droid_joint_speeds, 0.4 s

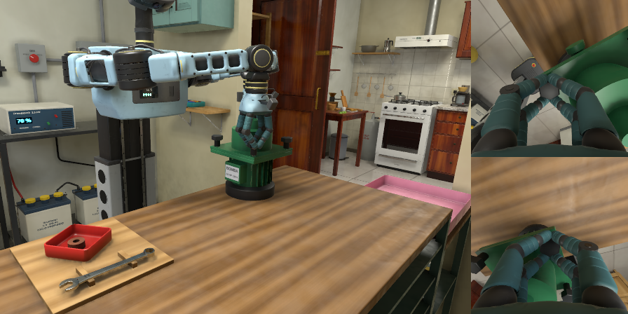R joints 91 5 -82 63 -93 97 -11, 535 8 1062, 0 0 -100, -36 -93 -1, 0, tips 20 -4 130, 19 9 131, -19 7 131, -19 -7 131. L joints 106 53 -99 122 -80 89 33, 396 168 1062, 0 0 -100, 82 -57 0, 0, tips 20 4 129, 19 -9 130, -19 -6 131, -19 7 130. Torso joints 751. Base. Camera 1072 -701 1253, -63 74 -25, 76 65 3

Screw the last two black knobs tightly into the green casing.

[-0.02, 0.00, 0.02, -0.01, -0.02, 0.01, 2.20, 1.00, 0.000, 0.000, 0.000, 0.000, 0.000, 0.000, 0.000, 0.000, 0.000, 0.000, 0.000, 0.000, -0.11, 0.00, 0.12, -0.01, -0.04, 0.06, -2.18, 1.00, 0.000, 0.000, 0.000, 0.000, 0.000, 0.000, 0.000, 0.000, 0.000, 0.000, 0.000, 0.000, 0.000, 0.000, 0.000, 0.000]
